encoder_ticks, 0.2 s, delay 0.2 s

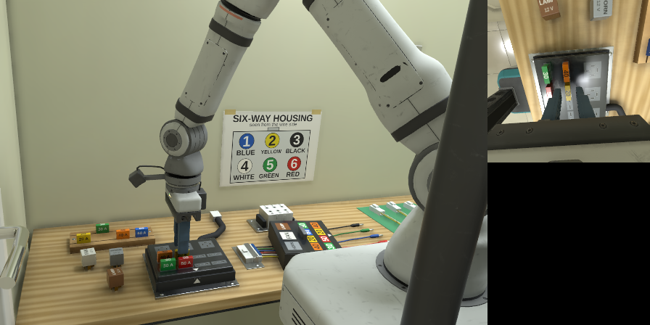R joints -43 37 119 0 25 -47, 393 311 70, 0 0 -100, 100 0 0, 24. Torso joints 548. Base. Camera -356 488 488, 89 -36 -30, -35 -93 7
1559,2467,3401,2050,2327,1508,24,548,0,0,2048

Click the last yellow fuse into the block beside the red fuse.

1548,2494,3246,2050,2454,1520,24,548,0,0,2048
